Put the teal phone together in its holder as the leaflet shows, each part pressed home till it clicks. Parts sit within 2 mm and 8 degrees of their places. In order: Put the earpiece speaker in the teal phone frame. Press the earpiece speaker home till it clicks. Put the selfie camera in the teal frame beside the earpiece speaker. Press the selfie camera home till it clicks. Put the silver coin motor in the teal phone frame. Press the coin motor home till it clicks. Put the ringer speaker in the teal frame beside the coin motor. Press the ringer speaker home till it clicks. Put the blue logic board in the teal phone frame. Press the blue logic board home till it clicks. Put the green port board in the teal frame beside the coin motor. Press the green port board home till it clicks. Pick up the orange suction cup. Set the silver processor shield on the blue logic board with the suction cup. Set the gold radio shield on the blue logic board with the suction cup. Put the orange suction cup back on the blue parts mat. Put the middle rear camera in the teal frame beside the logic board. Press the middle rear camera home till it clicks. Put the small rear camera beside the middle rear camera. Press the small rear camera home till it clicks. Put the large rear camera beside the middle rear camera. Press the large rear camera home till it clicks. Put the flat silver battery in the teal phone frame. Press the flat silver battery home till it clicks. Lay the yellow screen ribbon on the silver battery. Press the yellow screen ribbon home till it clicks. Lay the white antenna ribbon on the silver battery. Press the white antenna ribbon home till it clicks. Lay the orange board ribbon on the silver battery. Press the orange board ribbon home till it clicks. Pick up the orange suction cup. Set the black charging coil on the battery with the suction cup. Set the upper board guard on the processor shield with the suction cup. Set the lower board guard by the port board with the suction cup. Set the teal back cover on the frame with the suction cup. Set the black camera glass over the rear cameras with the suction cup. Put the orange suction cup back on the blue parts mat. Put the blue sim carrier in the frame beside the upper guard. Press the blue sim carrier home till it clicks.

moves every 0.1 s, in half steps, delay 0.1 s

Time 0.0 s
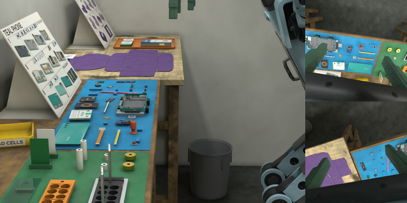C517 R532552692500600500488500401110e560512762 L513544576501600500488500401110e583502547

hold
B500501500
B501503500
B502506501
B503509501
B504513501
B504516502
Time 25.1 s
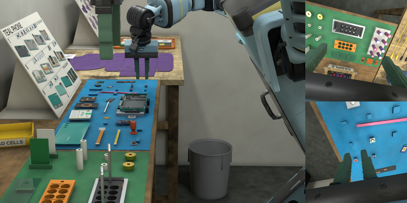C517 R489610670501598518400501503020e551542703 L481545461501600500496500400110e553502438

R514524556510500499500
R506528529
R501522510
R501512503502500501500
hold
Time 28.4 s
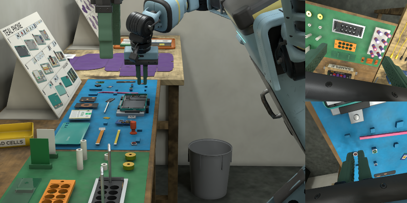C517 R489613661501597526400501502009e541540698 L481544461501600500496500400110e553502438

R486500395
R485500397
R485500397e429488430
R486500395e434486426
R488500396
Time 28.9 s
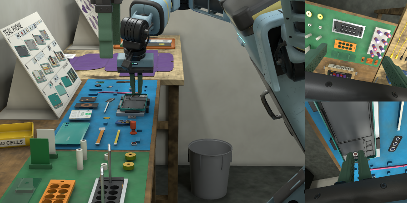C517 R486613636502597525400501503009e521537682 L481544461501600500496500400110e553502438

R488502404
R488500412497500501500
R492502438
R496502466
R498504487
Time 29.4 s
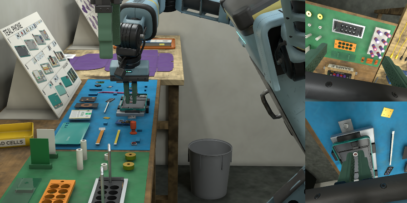C517 R482613609502597525400501504009e508537664 L481544461501600500496500400110e553502438

hold
hold
hold
R501506503
R500512504
R499512502502502501500
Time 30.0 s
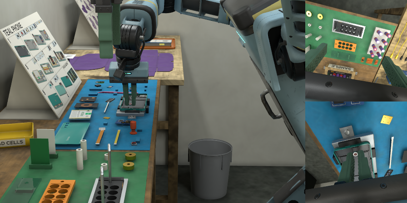C517 R482614608501597524400501504009e508538662 L481544461501600500496500400110e553502438

R499510502
hold
R499502502
hold
R500500500500500500510
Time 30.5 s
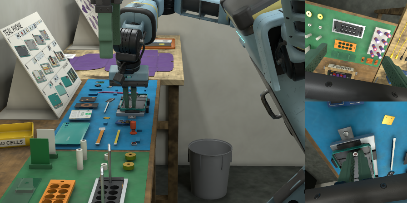C517 R482616608501597525400500504009e507539662 L481544461501600500496500400110e553502438

R500500500500500500504
hold
hold
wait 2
R500496500
R500492500
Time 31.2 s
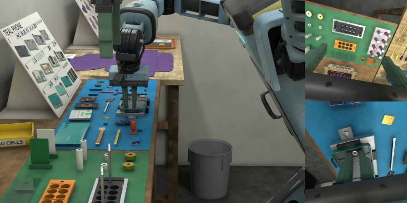C517 R482616608501597525400500504013e507539662 L481544461501600500496500400110e553502438

hold
R501498503498498499500
R501500503498498499487
hold
hold
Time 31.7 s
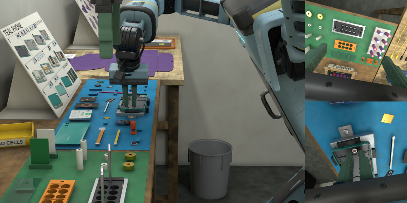C517 R482615609501597524400501504005e508539663 L481544461501600500496500400110e553502438

hold
hold
R500502500
R500506500
R500512500
R500516500e498502496
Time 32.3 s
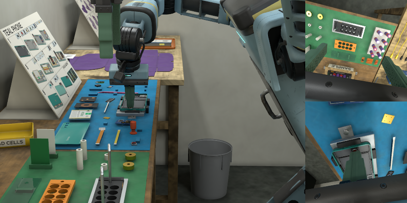C517 R482616609501597524400501504000e508539663 L481544461501600500496500400110e553502438

R499522502
R502526501
hold
R502524501
R502512501
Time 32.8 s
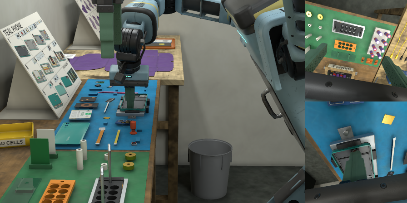C517 R482616608501597524400500504000e507539663 L481544461500600500496500400110e553502438

R502498501
R502486501
R500476500500500500524
R500472500
R500476500
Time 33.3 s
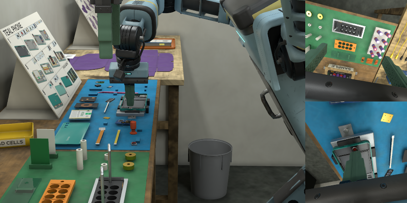C517 R482614609501597524400500504000e508537663 L481544461501600500496500400110e553502438

R500486500
R500494500
hold
hold
hold
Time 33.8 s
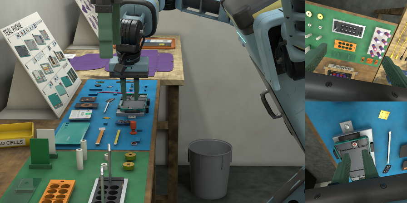C517 R482610609501597524400501504024e509536664 L481544461501600500496500400110e553502438

hold
R495500509500498500500
R489500524498494499500
R477500552496486500500
R468502576493480501504e537502560
R462500591491476500500
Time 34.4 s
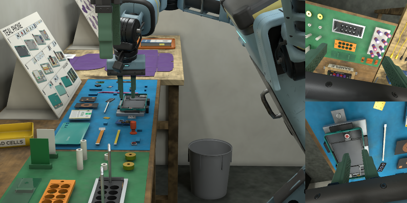C517 R479610616500598522400501496025e511536668 L481544461501600500496500400110e553502438

R459500596492476498500
R458500598492476498500
R458500598492474498500
R458500598492474498500
R459500596490474497500e534510533
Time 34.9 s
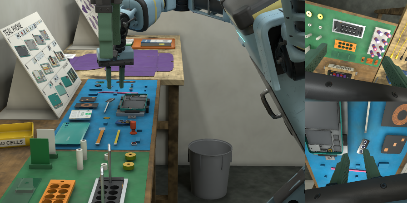C517 R467610643497599513404501473028e523539685 L481544461501600500496500400110e553502438

R459500596490474497500e526508524
R459500596492474498500e516510516
R461502597493474496500e507514508
R460500595493474496500e497512498
R460510590493476496500e487518490
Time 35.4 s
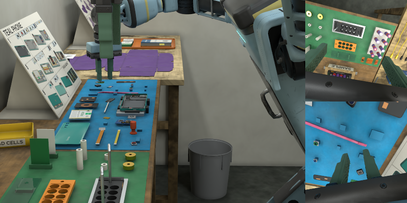C517 R456611669499600504413501451028e529543690 L481544461501600500496500400110e553502438

R462518582493478496500e478522483
R475530560497482498500e481520485
R486536533498490499500
R493526512500496500500
R498516503
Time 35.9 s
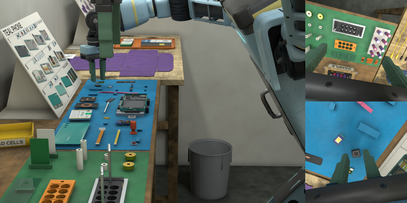C517 R449617685501600499421500438028e524548687 L481544461500600500496500400110e553502438

hold
R501502498
hold
hold
R499506502
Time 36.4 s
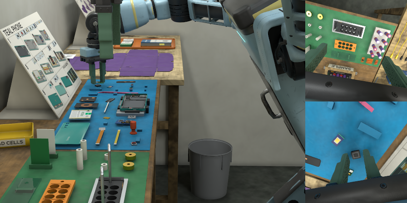C517 R449618685500600500421500438028e524549686 L481544461501600500496500400110e553502438

R498512503
R498514503
R498510503
R499506502
R500504500
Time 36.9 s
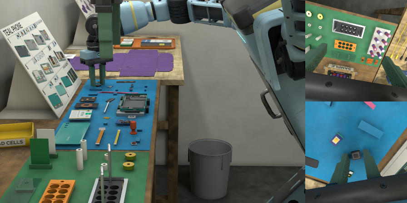C517 R448621686501600500421500438028e523550686 L481544461501600500496500400110e553502438

hold
hold
R500500500500502500488
hold
hold
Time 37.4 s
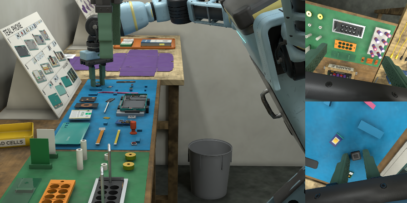C517 R448621686500600500421500439027e523551686 L481544461501600500496500400110e553502438

hold
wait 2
R500492500
R501482494500498500500
R509470475500492500500
R517464454500484500500
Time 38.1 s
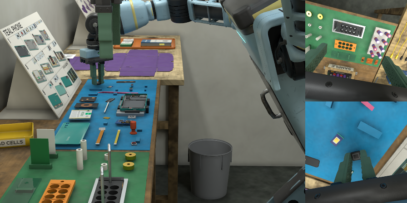C517 R449619685500600500422500438018e523550686 L481544461501600500496500400110e553502438

R525472431500478500500
R531488414500474500500
R535498407500472500500
R533500406498470499500e502488501
R534500404498470499500e494486494
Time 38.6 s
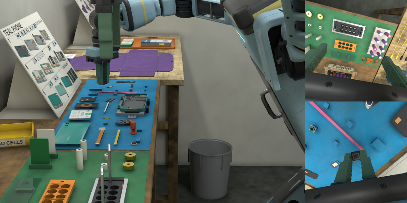C517 R456614664500600500438500421018e527546690 L481544461501600500496500400110e553502438

R535500402498470499500
R534498404500470500500
R536502405500470500500
R534502404498470499500
R534500404498470499500
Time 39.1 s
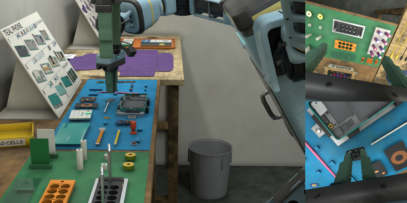C517 R465614640500600500460500408018e524544687 L481544461501600500496500400110e553502438

R534500404498470499500e470490467
R534500404498470499500e465486460
R533502410498472499500
R529502420500476500500
R520500445500482500500
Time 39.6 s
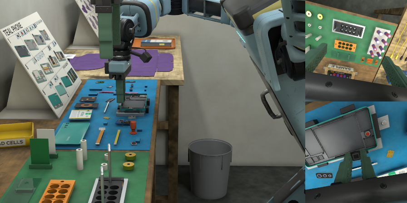C517 R475614613500600499490499401018e516542677 L481544461501600500496500400110e553502438

R512502470498490499500
R504502489
R499502497
R500502500500500500500
R500500500
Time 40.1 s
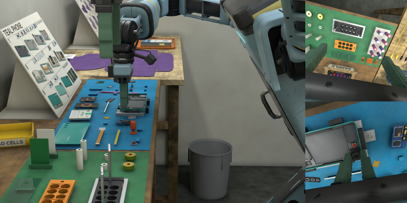C517 R477614607501600499496499400018e513542673 L481544461501600500496500400110e553502438

hold
hold
R499504502
R499506502
R500506500502500501500
R500504500
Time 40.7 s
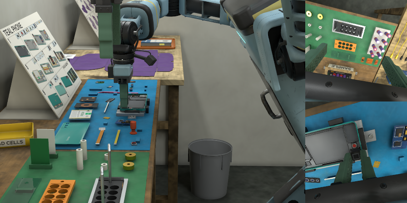C517 R477615607501600499496499400018e513542673 L481544461501600500496500400110e553502438

R500504500
hold
hold
R500500500500500500504
hold
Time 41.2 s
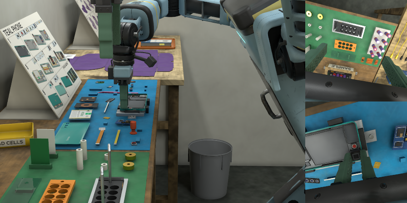C517 R477616607500600499496499400018e513543673 L481544461501600500496500400110e553502438

hold
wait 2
R501498498499500497500
R505498499499500486500
R509498500500500472500
R512498500498500467500
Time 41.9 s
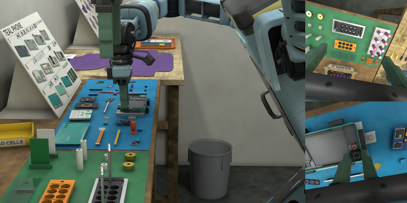C517 R478615607508600499496499400022e512543672 L481544461501600500496500400110e553502438

R510496499498500467500
R507498499498500478500
hold
hold
R500500500500500500478
hold
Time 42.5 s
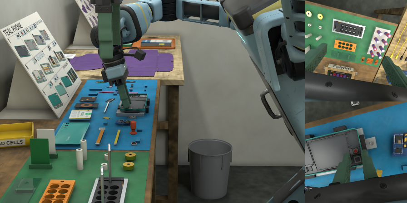C517 R480615607527596498496499400022e509546668 L481544461501600500496500400110e553502438

R500500500
hold
hold
R500502500
R500506500
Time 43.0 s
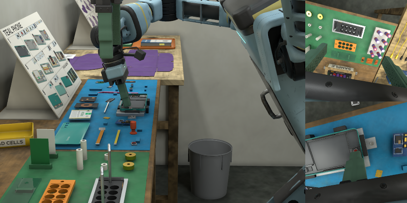C517 R480615607527596498496499400000e509546668 L481544461501600500496500400110e553502438

R500510500
R500514500
R500520500
R500526500
R500526500500500500500
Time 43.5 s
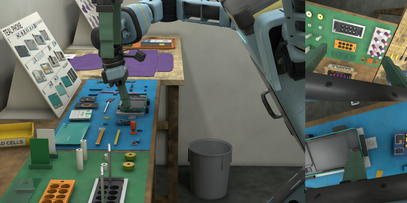C517 R480616607526597498496499400000e509546668 L481544461500600500496500400110e553502438

R500524500e498502496
R500512500
R500498500502500501500
R500486500501500514500
R500476500501500531524
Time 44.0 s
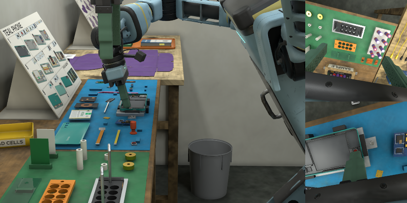C517 R480616607524597499496500400000e509545668 L480544461501600500496500400110e553502438

R502472501502500538500
R500474500501500535500
R498484499500500521500
hold
hold
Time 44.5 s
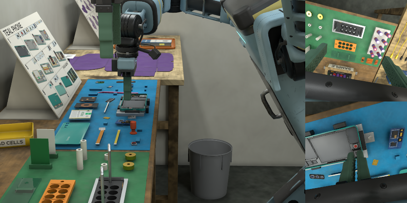C517 R480610607499600499496499400013e514539674 L481544461501600500496500400110e553502438

hold
hold
hold
R500500491500502500500
R499500477500504500500
R496500450501508498500
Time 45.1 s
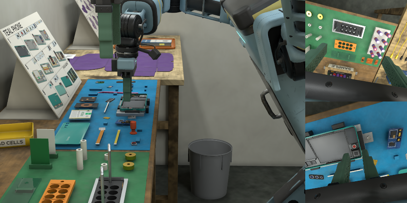C517 R480610605499600499495499400024e514539674 L481544461501600500496500400110e553502438

R494502425501514498517e461496434
R494510414501516498500e460498424
R495518416500514500500e464504426
R498528443498510499500
R498528471
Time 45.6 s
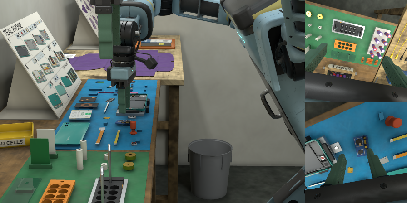C517 R479612587500600500484500401041e505539657 L481545461501600500496500400110e553502438

R499524490500502500500
R499514497
hold
hold
hold
R501508503
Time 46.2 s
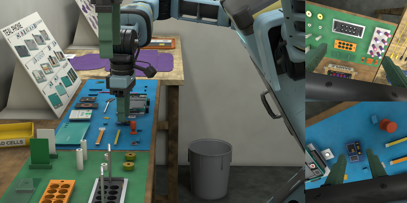C517 R478617583500600500481500402041e503542653 L481544461501600500496500400110e553502438

R502514501
R502514501
R502510501
R502508501
hold
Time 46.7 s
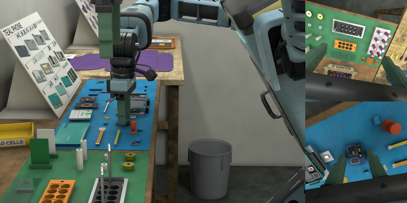C517 R479619584500600500482500402041e503544653 L481544461501600500496500400110e553502438

R500502500
R500502500498500499488
hold
hold
hold
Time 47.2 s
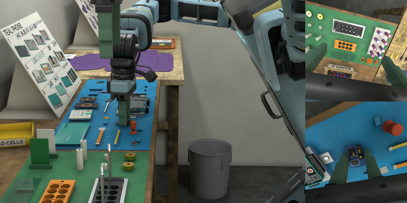C517 R479620584501600499482499402031e503544654 L481544461501600500496500400110e553502438

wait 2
R499492502
R501484505
R504476525500498500500
R507472548500496500500
R511480573500494500500
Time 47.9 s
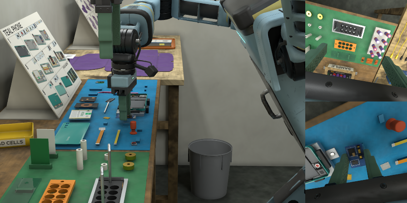C517 R479616587501600499483499402031e504543656 L481544461501600500496500400110e553502438

R516492592500492500500e542488579
R518500602500490500500
R516498601500490500500
R516500601501492498500
R517500599503494499500
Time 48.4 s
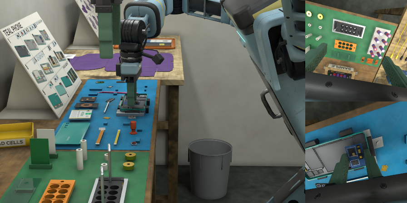C517 R484614613500600499491499400031e516541677 L481544461501600500496500400110e553502438

R517502595502492501500e566502563
R514500584500492500500
R509500558
R505504531501498498500
R502504513
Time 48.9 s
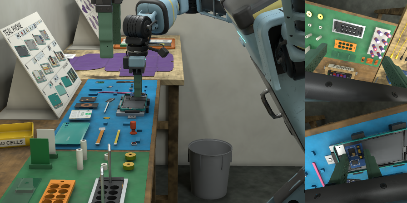C517 R487614633500600499496499400031e532543693 L481544461501600500496500400110e553502438

hold
R500502500
hold
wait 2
R501502498
R501504498497500501500
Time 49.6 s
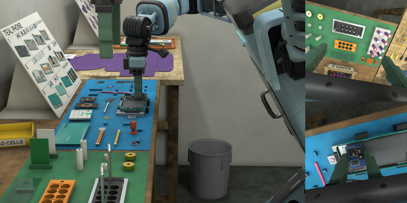C517 R487615634501600499496499400031e533543694 L481544461501600500496500400110e553502438

R499506497496500500500
R499504497496500500500
hold
R500500500
hold
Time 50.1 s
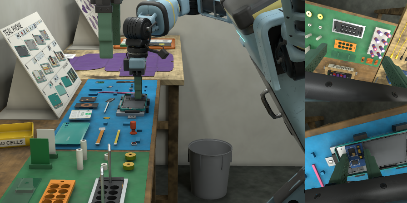C517 R487616634501600497496497400031e533544694 L481544461501600500496500400110e553502438

R500502500500500500504
hold
R500500500
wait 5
R500498500
R500500500502500501500
R498500499505500503500
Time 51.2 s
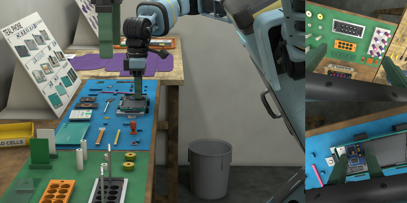C517 R487616634501600497496497400035e534544694 L481544461501600500496500400110e553502438

hold
hold
hold
R501500503500500500465
hold
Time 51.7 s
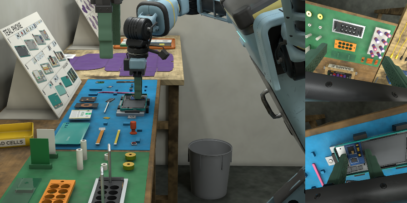C517 R487616634499600499496499400035e533544694 L481544461501600500496500400110e553502438

R500500500
hold
hold
hold
R500504500
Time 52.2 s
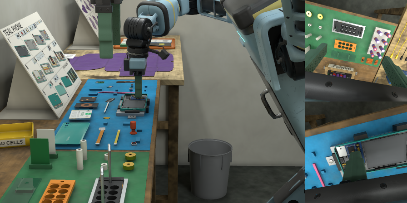C517 R487616634499600499496499400000e533544694 L481544461501600500496500400110e553502438

R500508500
R500510500
R499508497
R499510497
R501514498
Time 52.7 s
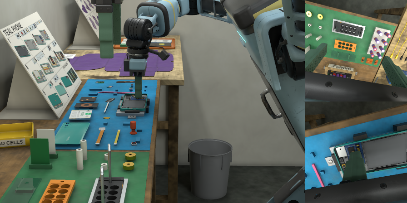C517 R487617634499600499497499400000e533544694 L481544461500600500496500400110e553502438

R500520500
R500526500
R500528500
R501528498
R501520498
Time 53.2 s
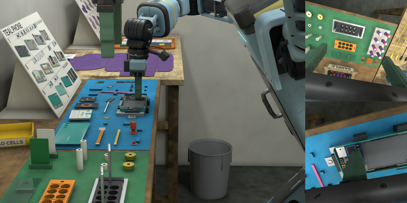C517 R487617634499600499497499400000e533544693 L481544461500600500496500400110e553502438

R501506498
R501494498
R501484498e501486498 Le500500500
R500474500500500500524
R500472500
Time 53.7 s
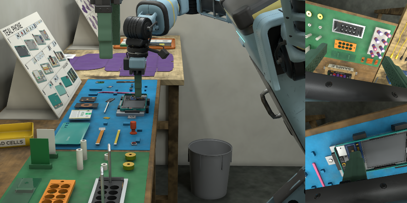C517 R487615633499600499497499400000e533543693 L481544461501600500496500400110e553502438

R500478500
hold
hold
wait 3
R495500509500506500500
R489500519501514503500
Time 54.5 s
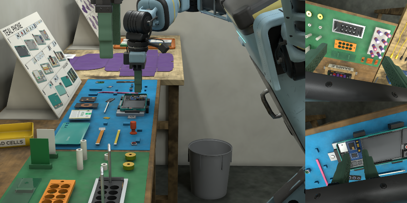C517 R487611633500600499497499400024e533541694 L481544461501600500496500400110e553502438

R475500543501528505500
R461500565502544508495
R453500579503554511500
R450500584505556512500
R449500586506558510500e510500506
